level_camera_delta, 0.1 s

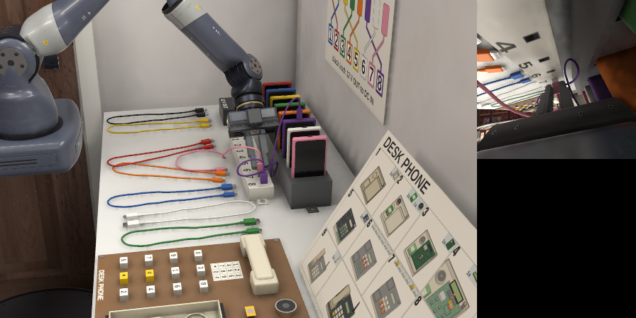R 40 675 1345, 15 71 -69, 98 -4 18, 15. Base. Camera 1535, 0 44 90, 100 1 0

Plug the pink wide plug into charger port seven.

R500506500500500500486 B500500500
